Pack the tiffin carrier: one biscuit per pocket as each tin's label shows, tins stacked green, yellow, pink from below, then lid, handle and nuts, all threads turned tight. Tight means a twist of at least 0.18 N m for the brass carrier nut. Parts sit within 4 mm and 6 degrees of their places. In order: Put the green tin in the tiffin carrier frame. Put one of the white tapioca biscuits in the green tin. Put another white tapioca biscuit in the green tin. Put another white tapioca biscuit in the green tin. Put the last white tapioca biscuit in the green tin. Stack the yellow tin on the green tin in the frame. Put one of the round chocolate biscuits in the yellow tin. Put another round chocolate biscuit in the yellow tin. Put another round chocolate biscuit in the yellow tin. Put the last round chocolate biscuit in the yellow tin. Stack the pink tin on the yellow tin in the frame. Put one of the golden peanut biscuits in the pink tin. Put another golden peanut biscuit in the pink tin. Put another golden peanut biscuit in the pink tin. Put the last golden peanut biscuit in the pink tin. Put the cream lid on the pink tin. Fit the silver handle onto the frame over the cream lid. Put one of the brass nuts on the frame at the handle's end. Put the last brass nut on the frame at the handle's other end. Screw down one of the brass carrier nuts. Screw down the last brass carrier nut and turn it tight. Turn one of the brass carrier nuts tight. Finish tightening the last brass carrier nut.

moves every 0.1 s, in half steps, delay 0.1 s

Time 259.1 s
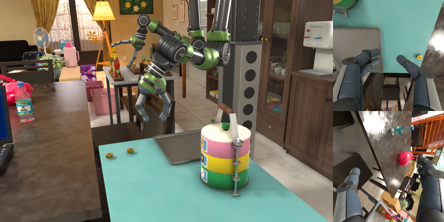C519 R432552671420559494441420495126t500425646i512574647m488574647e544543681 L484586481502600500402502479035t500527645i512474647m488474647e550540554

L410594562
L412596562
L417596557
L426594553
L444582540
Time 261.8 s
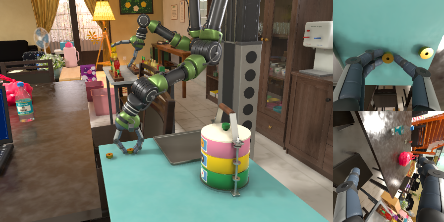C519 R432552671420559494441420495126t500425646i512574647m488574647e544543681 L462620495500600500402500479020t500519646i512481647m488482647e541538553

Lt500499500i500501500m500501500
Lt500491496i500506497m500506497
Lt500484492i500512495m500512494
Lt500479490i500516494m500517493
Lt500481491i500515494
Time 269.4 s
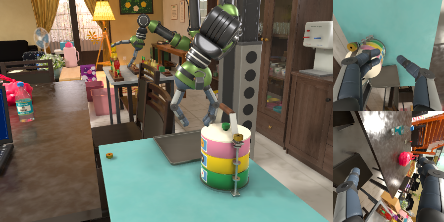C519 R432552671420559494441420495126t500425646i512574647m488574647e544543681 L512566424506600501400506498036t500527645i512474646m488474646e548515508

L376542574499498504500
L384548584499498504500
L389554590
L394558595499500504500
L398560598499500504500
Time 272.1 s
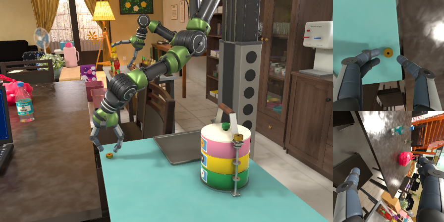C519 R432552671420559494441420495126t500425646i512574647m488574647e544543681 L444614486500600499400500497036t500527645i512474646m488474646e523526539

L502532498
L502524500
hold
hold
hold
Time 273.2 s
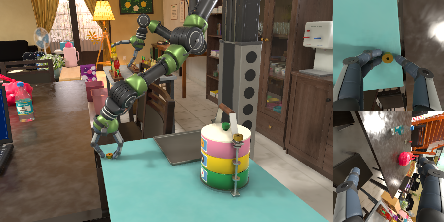C519 R432552671420559494441420495126t500425646i512574647m488574647e544543681 L444620486500600499400500497028t500524645i512477646m488478646e520523536

Li500504500m500505500
Lt500496500i500504500m500505500
Lt500496500i500504500m500505500
Li500504500m500505500
Lt500501500i500504500m500501500
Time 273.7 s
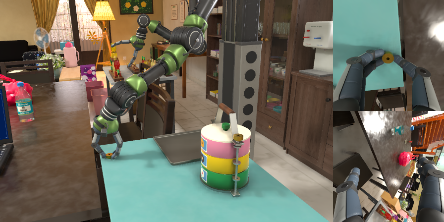C519 R432552671420559494441420495126t500425646i512574647m488574647e544543681 L444620486500600499400500497018t500519645i512483646m488484647e520523536

Lt500501500i500499500m500501499
Lt500492497i500505498m500506497
Lt500483494i500510496m500512496
Lt500481492i500513495m500514495
Li500513495
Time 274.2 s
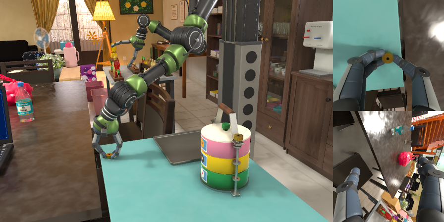C519 R432552671420559494441420495126t500425646i512574647m488574647e544543681 L444620486500600499400500497014t500516644i512484646m488485646e520523536

Lt500485494i500514495m500515494
hold
hold
L502480500502498500500
L506460499
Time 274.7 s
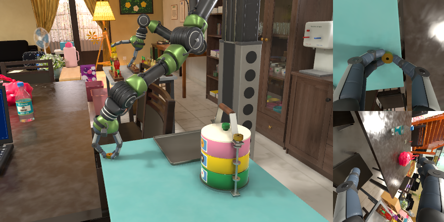C519 R432552671420559494441420495126t500425646i512574647m488574647e544543681 L444619486500600500400500497014t500516644i512484646m488486646e520523536

L526438496500496500500
L551422491500494500500
L581418486500492500500
L603418480500490500500t500483493i500515494m500516494
L616424477500488500500
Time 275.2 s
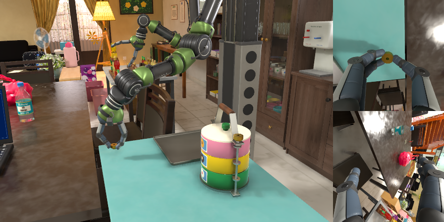C519 R432552671420559494441420495126t500425646i512574647m488574647e544543681 L451608484500600500400500494014t500516644i512484646m488486646e529530542

L620428476500488500500
L623430475500486498500m500516493
L625432475500486498500
L627434476500486498500
L627436476500486498500
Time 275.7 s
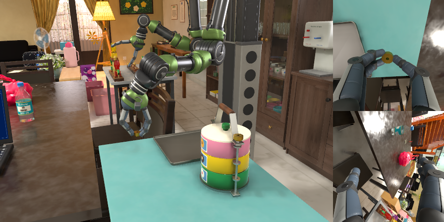C519 R432552671420559494441420495126t500425646i512574647m488574647e544543681 L476593479500600500401500484014t500516644i512484646m488486646e547539550

L627436476500486500500
L625436475498486500500
L625436475498486500500
L625436475500486498500
L627436476500486498500
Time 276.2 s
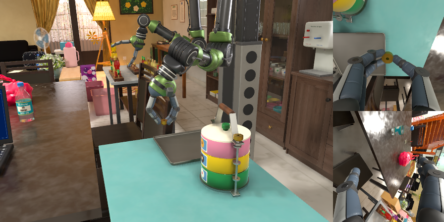C519 R433552671420559494441420495126t500425646i512574647m488574647e544543681 L500581474499600499403499475014t500516644i512484646m488486646e555541555

L627436476500486498500
L627438474500488498500
L627440474500488498500
L625450475500490498500
L616460477500490500500
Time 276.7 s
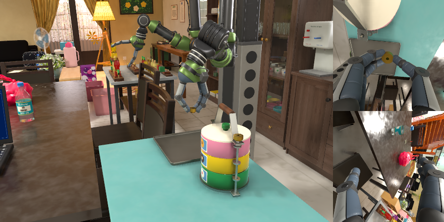C519 R432552671420559494441420495126t500425646i512574647m488574647e544543681 L524570469500600500406500467014t500516644i512484646m488486646e560541555

L592482482498492500500
L566500488
L538508494
L521506499500498498500
hold
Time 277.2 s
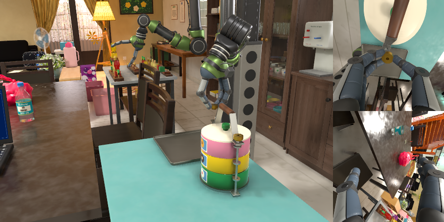C519 R432552671420559494441420495126t500425646i512574647m488574647e544543681 L536569467500600499407500464014t500516644i512484646m488486646e563541555

hold
hold
hold
L502510502503500497500
L502522502506500493500
L502530502506500491500
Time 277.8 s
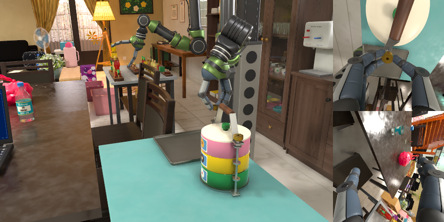C519 R432552671420559494441420495126t500425646i512574647m488574647e544543681 L537570467502600501407502463014t500516644i512484646m488486646e562541554

L502534502506500493500
L502530502i500516493
L502524502
L503520503
L503516503
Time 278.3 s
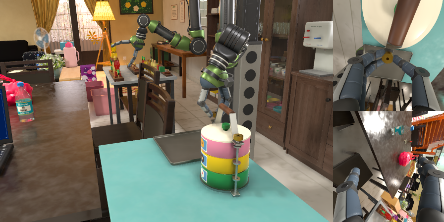C519 R432552671420559494441420495126t500425646i512574647m488574647e544543681 L537576467505600503407506464013t500516644i512485646m488486646e562541554

L502512502
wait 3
Lt500492497i500508497m500509497
Lt500499500i500501500m500500501
Lt500501500i500499500m500499500
Lt500503500i500498500m500498500
L502500500t500504500i500497500m500497499
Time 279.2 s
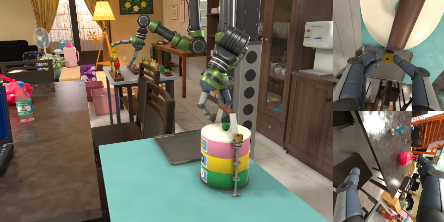C519 R433552671420559494441420495126t500425646i512574647m488574647e544543681 L537578467505600503407506463017t500518644i512482646m488484647e562541555

Lt500506500i500495500m500492499
Lt500505501i500494500m500491500
Lm500494500
Lt500502501i500498500m500498500
L502498502
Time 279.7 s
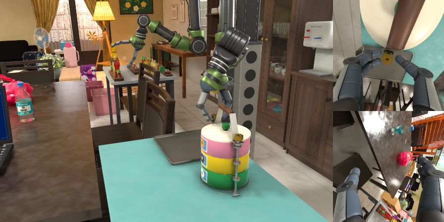C519 R432552671420559494441420495126t500425646i512574647m488574647e544543681 L537578467505600503407506463031t500525645i512476646m488475646e562541554

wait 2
L502480502t500509500i500491500m500492500
L503464503500500502500t500517500i500483500m500483500
L509458504496502509500t500524500i500476500m500476500
L517466508491504521500t500526500i500474500m500473500
L526486512489508532500t500527500i500474500m500474500
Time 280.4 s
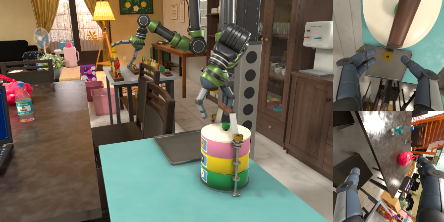C519 R432552671420559494441420495126t500425646i512574647m488574647e544543681 L537573467503600502407503464071t500545646i512457647m488457647e563541555

L534504514484510542500t500520500i500480500m500480500
L538518515483510545500
L538522513483510549500t500504499
L538526515485510550500
L538526515484510552500
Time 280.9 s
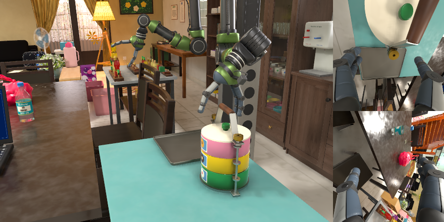C519 R433552671420559494441420495126t500425646i512574647m488574647e544543681 L543575469475597493408475471119t500569646i512433647m488432647e566543563

L536528512484510552500
L536528512486510552500
L532532511486510550500
L530534511489510547500
L523534507491508539500
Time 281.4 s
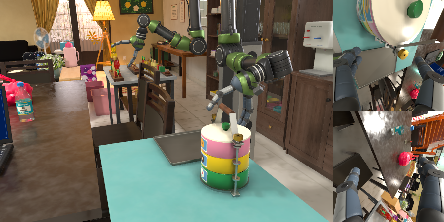C519 R433552671420559494441420495126t500425646i512574647m488574647e544543681 L548580471444582487420443481119t500569645i512433647m488432647e568543563

L516528504493506531500
L508518502
L503510503498502510500
hold
hold
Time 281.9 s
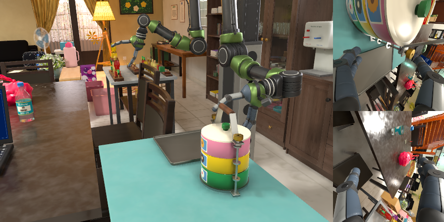C519 R433552671420559494441420495126t500425646i512574647m488574647e544543681 L550585471431571486430430486119t500569645i512433647m488432647e570542561

hold
hold
L502508500
L502516500
L502522502
L503522503
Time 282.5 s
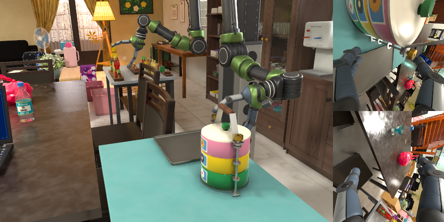C519 R433552671420559494441420495126t500425646i512574647m488574647e544543681 L551586471431571486431429486119t500569645i512433647m488432647e570542560

L514516501
L526510496t500499501
L523506481
L510504465t500495503
L486502464t500493503
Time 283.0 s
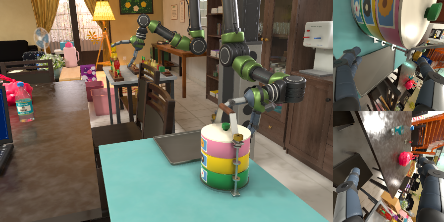C519 R433552671420559494441420495126t500425646i512574647m488574647e544543681 L553588470430570486431429487124t500574644i512433647m488432647e572542557

L467502474t500492503
L459502499t500491503
L464504525t500491503
R500500502 L482504541t500490503
L508504547
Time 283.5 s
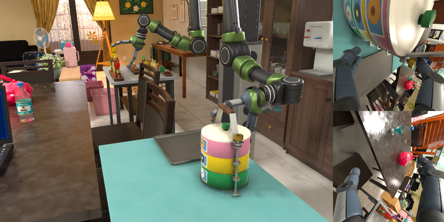C519 R433552671420559494441419495126t500425646i512574647m488574647e544543681 L548588469430570486431429486123t500573645i512433647m488432647e571542558

L530504529t500489503
L541506507
L534506479t500488503
L517506461
L490506461t500487503
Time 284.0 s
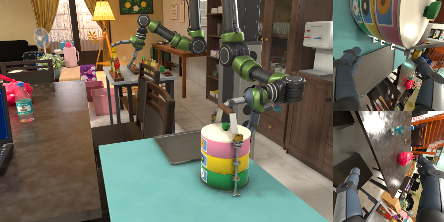C519 R433552672420559493441420495126t500425646i512574647m488574647e544543681 L553588470430570486432428487122t500572645i512433647m488432647e572542557

L467506472
L459506499t500487503
L462508524
L482508541
L506508545
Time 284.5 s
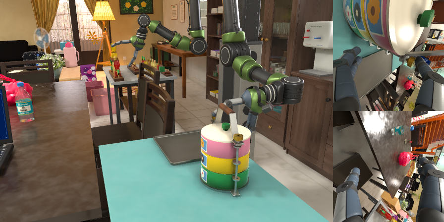C519 R433552671420559494441419495126t500425646i512574647m488574647e544543681 L548588469429569486432428487120t500569645i512433647m488432647e571542558

L528508529
L539508507
L534508479
L517508461t500487504
L490508461
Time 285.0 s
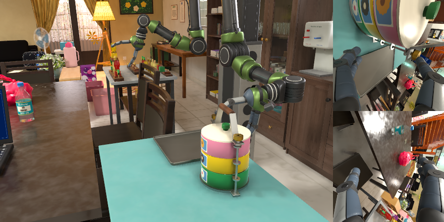C519 R433552672420559493441420495126t500425646i512574647m488574647e544543681 L553588470430570486432428487120t500570645i512433647m488432647e572542557

L467508472
L457508498
L462508524
L482510541
L506510545
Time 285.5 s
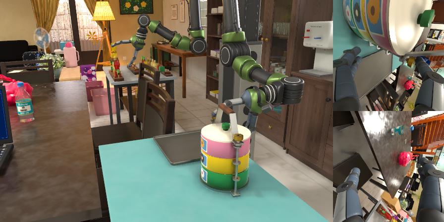C519 R433552671420559494441419495126t500425646i512574647m488574647e544543681 L548588469429569486432428487120t500569645i512433647m488432647e571542558

L528508529t500487504
L539508507
L533508481
L517508461t500485504
L490508461
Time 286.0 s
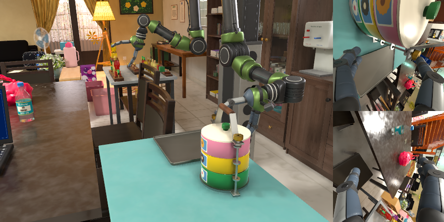C519 R433552672420559493441420495126t500425646i512574647m488574647e544543681 L553588470429569486432428487121t500571645i512433647m488432647e572542557

L467508472t500485504
L457508498t500485504
L462510524
L483510539
L506510545t500486503
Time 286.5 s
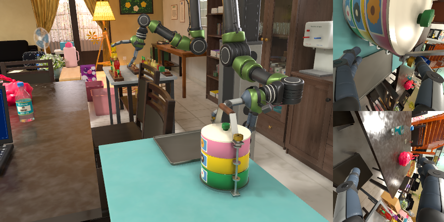C519 R433552671420559494441419495126t500425646i512574647m488574647e544543681 L549588468429569486432428487119t500569646i512433647m488432647e571541556

L528510529
L539510507
L533510481
L517508463
L490508461t500484504
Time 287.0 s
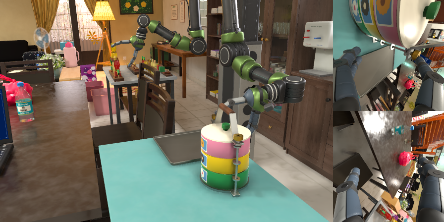C519 R433552672420559493441420495126t500425646i512574647m488574647e544543681 L553588470429569486432428487120t500570645i512433647m488432647e572542557

L467508472
L458510496
L462510522
L483512539t500486503
L506512545
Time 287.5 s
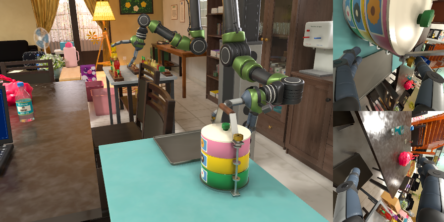C519 R433552671420559494441419495126t500425646i512574647m488574647e544543681 L549588468429569486432428487119t500568646i512433647m488432647e572541556

L528510531
L539510507
L533510481
L517510463
L490510461
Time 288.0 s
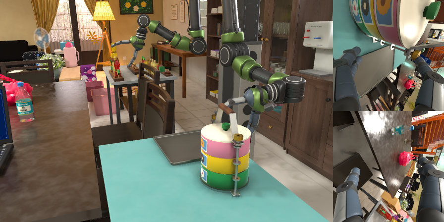C519 R433552672420559493441420495126t500425646i512574647m488574647e544543681 L553588470429569486432428487120t500569645i512433647m488432647e572542557

L467510472
L458510496
L460510522
L480510541
L504510544t500486504
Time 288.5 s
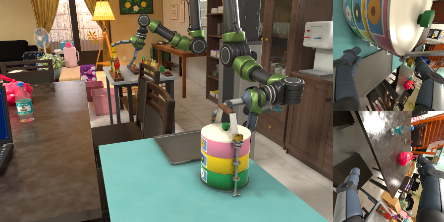C519 R433552671420559494441419495126t500425646i512574647m488574647e544543681 L548588468429569486432428487119t500568645i512433647m488432647e571542557

L528510531
L541510507
L533510481
L517510463
L490510461
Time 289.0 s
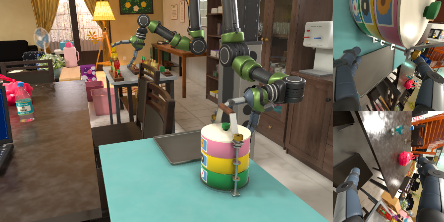C519 R432552672420559493441420495126t500425646i512574647m488574647e544543681 L553588470429569486432428487120t500570645i512433647m488432647e572542557

L467510472t500484504
L458510496
L460510522
L482510541
L506510545
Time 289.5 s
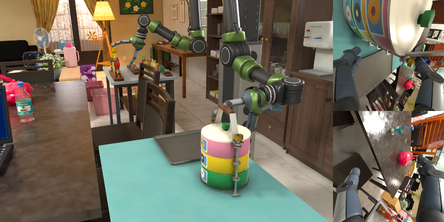C519 R433552671420559494441419495126t500425646i512574647m488574647e544543681 L548588468429569486432428487119t500569646i512433647m488432647e571542557

L528510531
L539510507
L533510481
L517510463
L495510470
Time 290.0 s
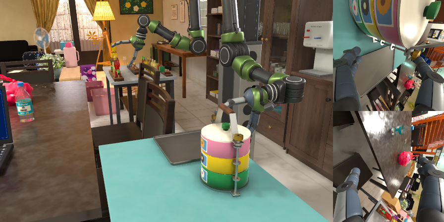C519 R433552672420559493441420495126t500425646i512574647m488574647e544543681 L553588470429569486432428487120t500569646i512433647m488432647e572542557

L477510484
L474510498
hold
hold
hold
